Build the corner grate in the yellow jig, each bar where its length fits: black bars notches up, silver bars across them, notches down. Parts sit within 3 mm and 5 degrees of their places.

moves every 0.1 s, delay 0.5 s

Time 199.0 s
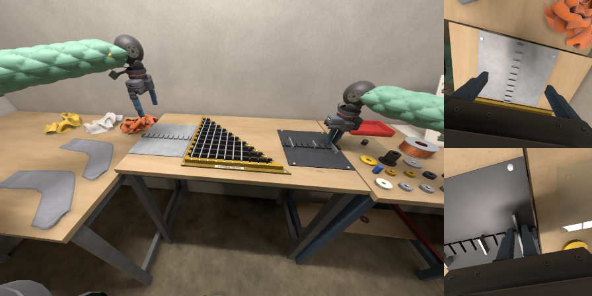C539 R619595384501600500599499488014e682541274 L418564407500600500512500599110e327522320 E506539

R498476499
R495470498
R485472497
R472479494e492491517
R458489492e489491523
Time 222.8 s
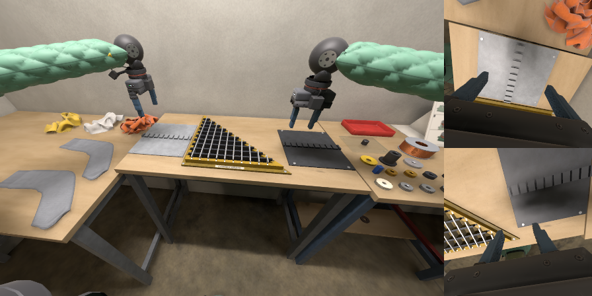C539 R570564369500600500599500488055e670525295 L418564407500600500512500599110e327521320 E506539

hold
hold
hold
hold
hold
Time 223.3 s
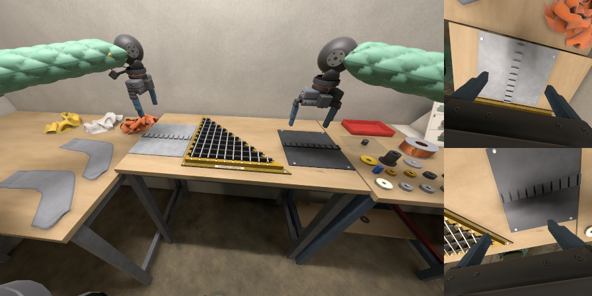C539 R576564372500600501599500488110e672527292 L418564407500600500512500599110e327521320 E506539

hold
hold
hold
hold
hold
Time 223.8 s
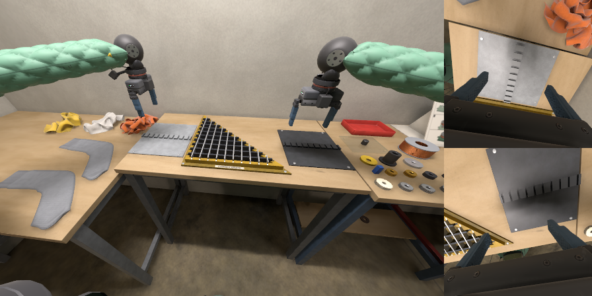C539 R576564372500600501599500488110e672527292 L418564407500600500512500599110e327521320 E506539

hold
hold
hold
hold
hold
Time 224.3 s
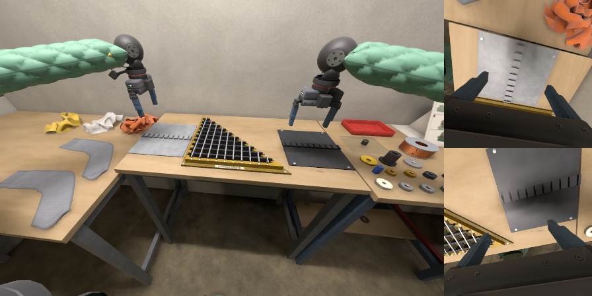C539 R576564372500600501599500488110e672527292 L418564407500600500512500599110e327521320 E506539

done
